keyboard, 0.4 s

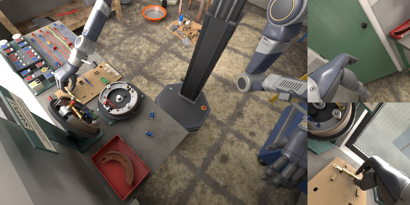R -413 610 399, -25 93 -28, -61 -37 -70, 4, tips 15 33 124, 16 60 125, 6 43 74, -10 40 66, -22 39 60. L 367 476 52, -17 96 -24, 56 29 77, 96, tips 15 12 123, 21 -106 124, 4 -106 125, -13 -107 122, -28 -104 102. Base. Camera 640, 2 88 48, 100 -2 0

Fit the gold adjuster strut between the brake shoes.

R> f10
